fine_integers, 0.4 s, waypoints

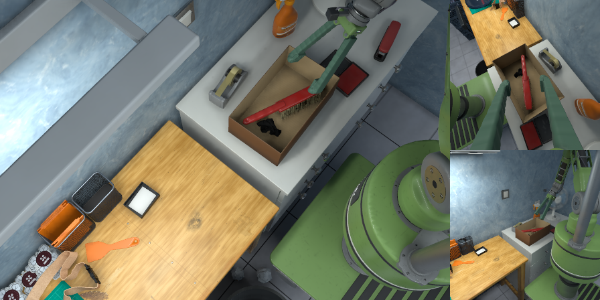R 517 -142 217, 19 47 -86, 93 -36 0, 90. Camera 253 527 1454, 22 -26 -94, -77 -64 0
51703,-14201,21675,-22907,-15652,-6257,9019

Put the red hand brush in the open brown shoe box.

done
